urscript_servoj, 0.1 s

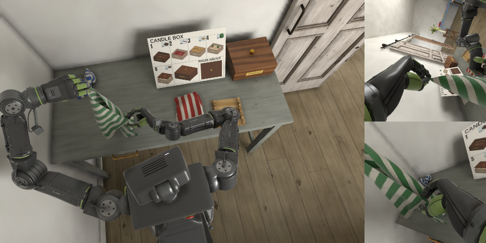R joints 63 28 -73 133 14 -62 137, 395 111 1052, 7 94 -32, 100 -8 0, 26, tips 15 27 124, 24 68 125, 6 68 125, -10 40 66, -21 40 59. L joints 105 57 -52 86 137 -76 -62, 435 197 1330, 51 -52 -68, 28 85 -44, 0, tips 17 -47 122, 24 -53 125, 5 -48 122, -10 -43 56, -22 -42 51. Torso joints 381. Base. Camera -54 -41 2052, 36 -8 -93, -25 -97 -2
servoj([1.0986, 0.4818, -1.2687, 2.3253, 0.2475, -1.0750, 2.3909]) # right
rq_move(186) # right
set_thumb([0.015, 0.027, 0.124]) # right
set_index([0.024, 0.068, 0.125]) # right
set_middle([0.006, 0.068, 0.125]) # right
set_ring([-0.010, 0.040, 0.066]) # right
set_little([-0.021, 0.040, 0.059]) # right
servoj([1.8302, 0.9982, -0.9011, 1.5075, 2.3987, -1.3195, -1.0796]) # left
rq_move(255) # left
set_thumb([0.017, -0.047, 0.122]) # left
set_index([0.024, -0.053, 0.125]) # left
set_middle([0.005, -0.048, 0.122]) # left
set_ring([-0.010, -0.043, 0.056]) # left
set_little([-0.022, -0.042, 0.051]) # left
set_torso([0.381])
set_base([0.000, 0.000, 0.0000])

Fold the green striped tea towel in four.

servoj([1.0927, 0.4216, -1.2883, 2.2845, 0.2150, -1.0890, 2.3948]) # right
rq_move(184) # right
set_thumb([0.015, 0.026, 0.125]) # right
set_middle([0.006, 0.067, 0.125]) # right
set_ring([-0.010, 0.040, 0.067]) # right
servoj([1.8332, 0.9962, -0.9012, 1.5055, 2.3983, -1.3201, -1.0776]) # left
set_thumb([0.018, -0.061, 0.115]) # left
set_index([0.021, -0.042, 0.121]) # left
set_middle([0.005, -0.044, 0.120]) # left
set_little([-0.021, -0.041, 0.051]) # left
set_torso([0.380])
